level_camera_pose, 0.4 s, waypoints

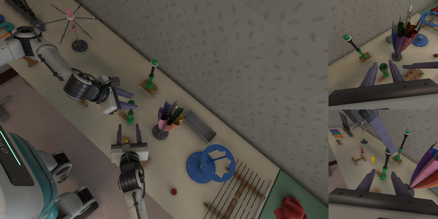R -6 753 232, -8 55 83, 100 0 9, 60. L -1 690 326, 60 77 23, 36 0 -93, 42. Base. Camera 935, 18 90 39, 98 -19 0
R499688308492555583600500509060 L500673331560577523536500407042 B500500500

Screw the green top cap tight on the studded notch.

R502682303508552585600491496052 L498666331561577516535491407042
